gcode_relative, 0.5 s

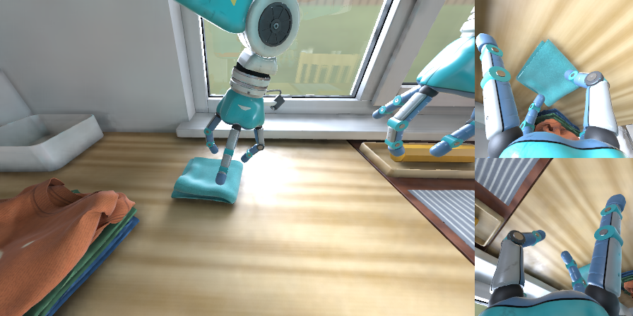R 365 -251 147, 0 1 -100, 3 100 1, 39, tips 0 -26 123, 90 0 114, 0 26 123, -96 0 108. L 457 15 79, 3 24 -97, -15 -96 -24, 49, tips 0 31 123, 93 0 111, 0 -31 123, -95 0 110. Base. Head 0 35. Camera 165 0 270, 82 0 -58, 0 -100 0

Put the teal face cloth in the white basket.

T1 G91 G1 X-4.3 Y-4.1 Z0.3 A0.0 B0.0 C0.0 S39.2
T2 G91 G1 X-0.8 Y-5.7 Z-34.7 A0.4 B0.2 C0.2 S48.5
